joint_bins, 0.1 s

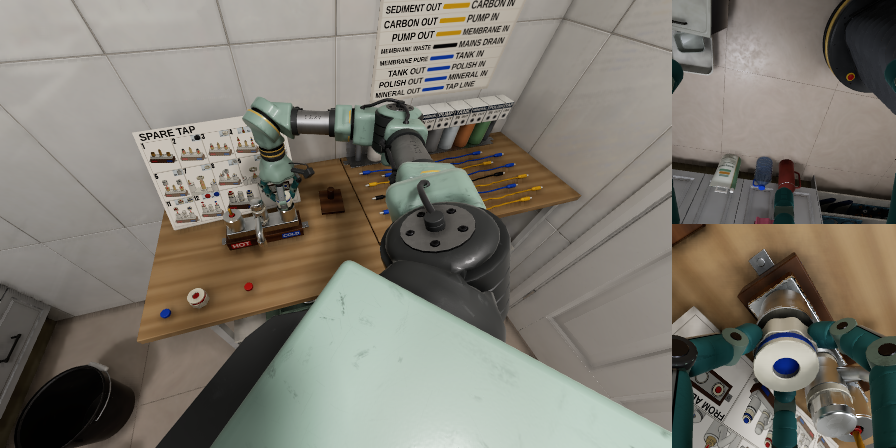R joints 64 64 -67 95 -136 111 98, 471 -420 132, -2 1 -100, 26 97 0, 36, tips 0 -26 145, 24 14 146, -22 14 145. L joints 114 77 -91 123 -122 134 -91, 344 385 338, 0 0 -100, 0 -100 0, 142, tips 0 82 147, 71 -41 147, -71 -41 147. Torso joints 400. Base. Head -57 50. Camera 66 -65 650, 34 -54 -77, -84 -54 0

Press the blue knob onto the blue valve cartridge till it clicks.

127 127 128 127 128 126 128 39 128 128 128 128 128 128 128 128 128 128 128 128 128 128 128 128 255 128 128 128 128 128 128 128 128 128 128 128 128 128 128 128
